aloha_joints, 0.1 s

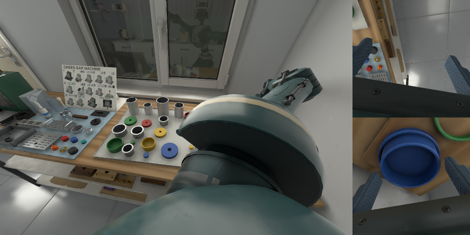R joints 78 115 -129 39 130 -52 18, -83 -851 57, -7 -25 -96, 97 -23 -1, 96. L joints 121 13 -99 73 -60 97 -121, 480 31 352, 0 0 -100, 0 100 0, 110. Torso joints 320. Base. Head -60 40. Camera 72 -74 517, 38 -66 -64, -87 -50 0
[2.117, 0.220, -1.730, 1.266, -1.053, 1.700, -2.105, 1.00, 1.358, 2.000, -2.246, 0.672, 2.263, -0.900, 0.315, 0.87, 0.320, 0.000, 0.000, 0.000, -1.046, 0.699]

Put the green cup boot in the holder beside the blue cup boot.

[2.116, 0.221, -1.730, 1.267, -1.054, 1.700, -2.105, 1.00, 1.128, 2.095, -2.006, 0.858, 2.226, -0.911, 0.373, 0.83, 0.320, 0.000, 0.000, 0.000, -1.045, 0.699]
